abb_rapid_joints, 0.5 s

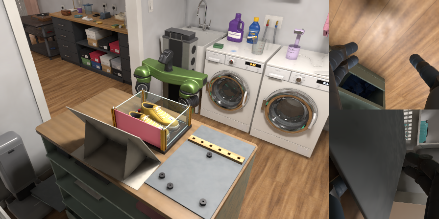R joints 55 11 46 49 -47 -93, 501 -499 72, 97 12 -19, 19 3 98, 67, tips 0 -44 146, 12 41 147, -12 39 147. L joints 77 -8 127 -29 -90 -140, 111 575 301, 0 0 -100, -57 82 0, 81, tips 0 50 146, 12 -48 147, -12 -49 147. Torso joints 23. Base. Camera 1474 1006 1748, -68 -49 -55, -59 81 0
T_ROB_R: MoveAbsJ [54.6,10.9,45.7,49.1,-47.4,-93.5], vmax, fine, tool0;
T_ROB_R: g_MoveTo 67.3;
T_ROB_R: Set_thumb [0.0,-44.1,145.7];
T_ROB_R: Set_index [11.5,41.2,146.9];
T_ROB_R: Set_middle [-11.5,39.4,146.6];
T_ROB_L: MoveAbsJ [76.6,-7.5,127.2,-28.5,-90.2,-139.7], vmax, fine, tool0;
T_ROB_L: g_MoveTo 81.5;
T_ROB_L: Set_thumb [0.0,49.9,145.6];
T_ROB_L: Set_index [11.5,-48.5,147.0];
T_ROB_L: Set_middle [-11.5,-48.8,146.9];
Set_torso [22.7];
Set_base [0.0,0.0,0.0];

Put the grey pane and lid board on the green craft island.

T_ROB_R: MoveAbsJ [55.8,10.0,47.1,52.7,-48.9,-96.5], vmax, fine, tool0;
T_ROB_R: g_MoveTo 60.7;
T_ROB_R: Set_thumb [0.0,-46.2,145.1];
T_ROB_R: Set_index [11.5,32.0,146.9];
T_ROB_R: Set_middle [-11.5,30.2,146.7];
T_ROB_L: g_MoveTo 81.9;
T_ROB_L: Set_thumb [0.0,50.8,145.5];
T_ROB_L: Set_index [11.5,-48.6,147.0];
T_ROB_L: Set_middle [-11.5,-49.2,146.9];
